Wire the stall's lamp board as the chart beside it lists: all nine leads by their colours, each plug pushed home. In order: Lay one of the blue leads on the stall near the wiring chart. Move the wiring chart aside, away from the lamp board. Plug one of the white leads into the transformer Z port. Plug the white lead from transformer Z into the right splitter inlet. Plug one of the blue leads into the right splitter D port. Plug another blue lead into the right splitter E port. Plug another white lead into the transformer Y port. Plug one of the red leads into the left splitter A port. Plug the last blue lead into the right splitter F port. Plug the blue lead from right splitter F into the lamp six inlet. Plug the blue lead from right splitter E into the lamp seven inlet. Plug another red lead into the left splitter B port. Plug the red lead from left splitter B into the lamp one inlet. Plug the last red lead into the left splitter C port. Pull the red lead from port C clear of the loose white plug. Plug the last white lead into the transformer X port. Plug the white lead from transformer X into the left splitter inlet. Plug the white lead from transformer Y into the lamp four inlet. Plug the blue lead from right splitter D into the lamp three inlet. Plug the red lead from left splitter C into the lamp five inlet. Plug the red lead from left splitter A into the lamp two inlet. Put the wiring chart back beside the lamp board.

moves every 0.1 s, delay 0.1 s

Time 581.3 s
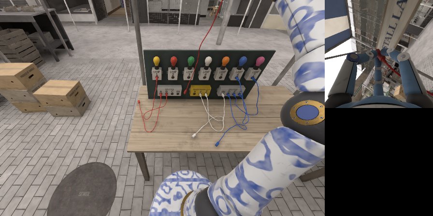C546 R562474411482458589472589536011t500488645i515505647m487505646e568541285 E500546

hold
hold
hold
hold
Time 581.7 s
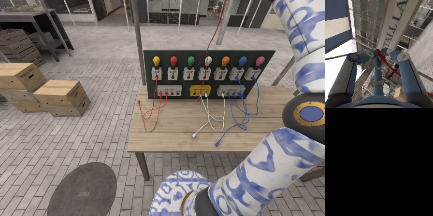C546 R562474411483458589472589537011t500488645i515505647m487505646e569541285 E500546

hold
hold
hold
hold
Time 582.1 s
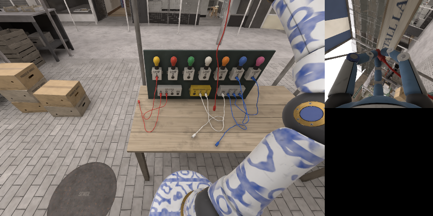C546 R562474411482458589472589537011t500488645i515505647m487505646e569541285 E500546

hold
hold
hold
R499500501
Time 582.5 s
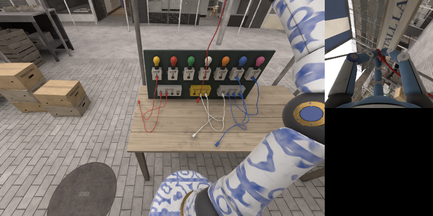C546 R562474411482458589472589537011t500488645i515505647m487505646e569541285 E500546

R498500502499503502500
R495502505497508505500
R491505506495513507500
R488510505493514507500e489495498
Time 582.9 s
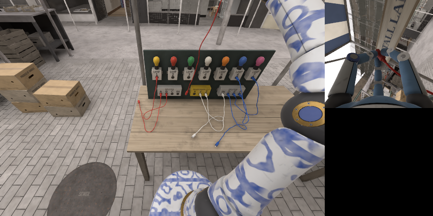C546 R561475413494460591471588537011t500488645i515505647m487505646e567540285 E500546

R488512503492513506500e489495497
R491510500494509504500e491496498
R496506500497505501500e495498499
Re498499499
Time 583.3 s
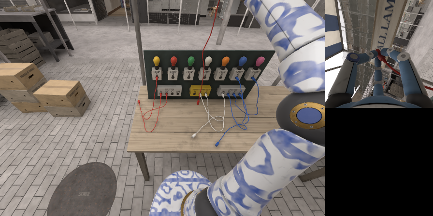C546 R558479413509467594470589534011t500488645i515505647m487505646e564539284 E500546

hold
hold
hold
hold
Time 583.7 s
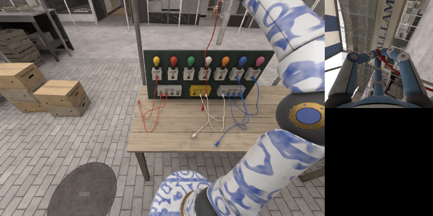C546 R558479413509467594471589534011t500488645i515505647m487505646e564539284 E500546

R499501499499501500500
R497504499497503499500e498500499
R493509498494506498500e497499499
R490515496491510497500e495498498
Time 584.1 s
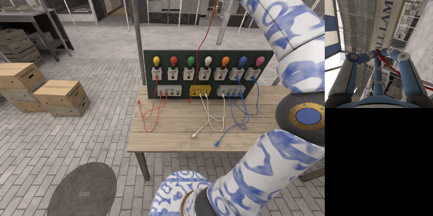C546 R557481413512471595473591531011t500488645i515505647m487505646e563538284 E500546

R486521491488513496500e492496496
R482527485486516496500e490496495
R480532478483518496500e488495495
R478536471481519497500e486495496
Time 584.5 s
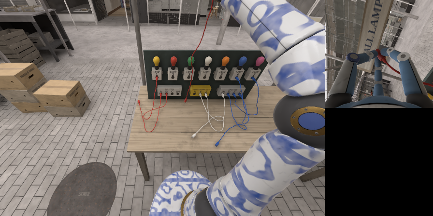C546 R551492407532487594484597518011t500488645i515505647m487505646e559537281 E500546

R477539464481519499500e485496497
R477539458481519500500e485496498
R478537453481518501500m508498497e485496498
R481532451483517502500e486497498
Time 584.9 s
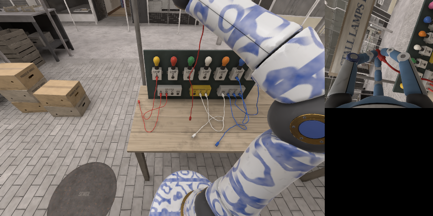C546 R542509390555510583487599497011t500488645i515505647m487505646e554535279 E500546

R484527452485514502500e489498498
R488521459488511503500e492499499
R493515469491509503500e494499499
R496509482494506502500e495499500
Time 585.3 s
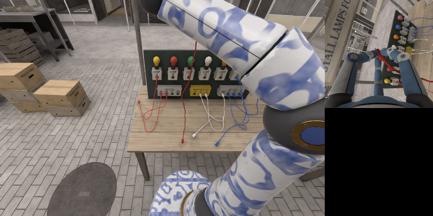C546 R537519372567525570482597483011t500488645i515505647m487505647e552534278 E500546

R498504492
Rm508498496
hold
hold
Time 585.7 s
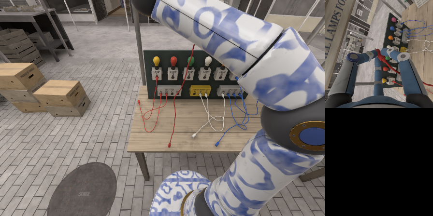C546 R536519371568526569482597481011t500488645i515505647m487505646e551534278 E500546

hold
hold
R499505500
R497511500
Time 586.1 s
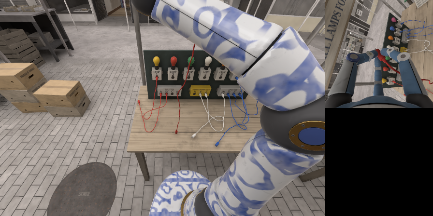C546 R536520371568526569482597481011t500488645i515505647m487505646e551534278 E500546

R496514500m507499497
R496513500i493499497
R496513500
R494515500
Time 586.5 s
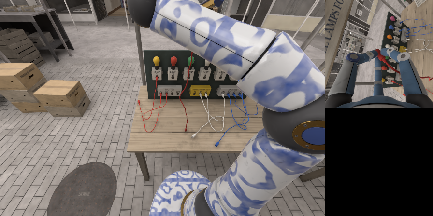C546 R534527371568526569482597482011t500488645i515505647m487505646e552535279 E500546

R485522499499498500500t500499500
R476529498497496499500
R471533497496496499500
R470534497496496499500
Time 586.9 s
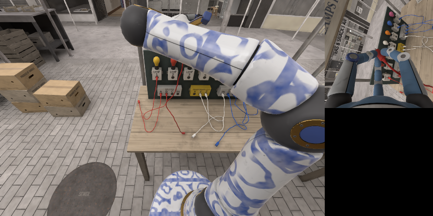C546 R526537370566527570484596478012t500488645i515505647m487505646e550534279 E500546

R470534497496495499500
R470534498496494500500e484498496
R471537501495493499500e484498498
R471541503494492499500e488500504
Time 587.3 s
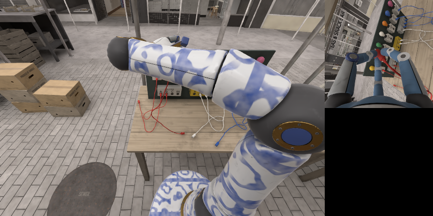C546 R512554370560529574489595471012t500487645i515505647m487505646e543533278 E500546

R472543505493491499500e493503514
R472544506493490498500e497506523
R472544506493490498500e498508529
R474544507493490498500e498510530
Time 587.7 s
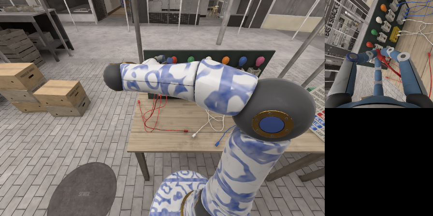C546 R502570372552534578496593463012t500487645i515505646m487505646e541536286 E500546

R484545510493491498500e502510526
R495546514494491499500e507510522
R501547516494491499500e510510521
R502547517493490498500e511511522
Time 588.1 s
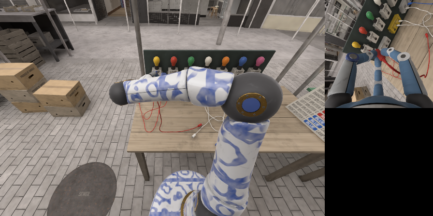C546 R498592379542540581505589454012t500487645i515505647m487505646e542540297 E500546

R501547517493490498500e510513523
R503546517494491498500e510514523
R509543521494492499500e513515521
R516540526495492499500e517515519
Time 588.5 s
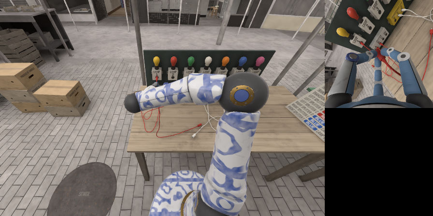C546 R499609386534545582513584448012t500487645i515505647m487505646e546546307 E500546

R520538528495492499500e519517518
R521538528495493499500e520518519
R520538529496493499500
R521537529496493498500
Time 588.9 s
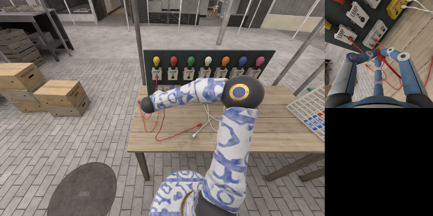C546 R507626397527551582520580444012t500487645i515505647m487505646e553554315 E500546

R521537529496493498500
R520537530496493499500
R516534533
R512531535499498500500e508531522
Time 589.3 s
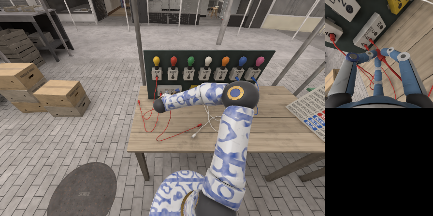C546 R514641410522555581526576441012t500487645i515505647m487505646e559563323 E500546

R509530536
R509529537
R509529538
R509529538
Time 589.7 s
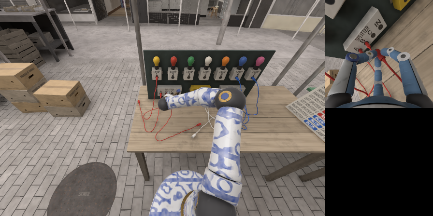C546 R518654425521555580527576441012t500487645i515505646m487505646e559577332 E500546

R509529537
R509527534
R506516522
R503505509
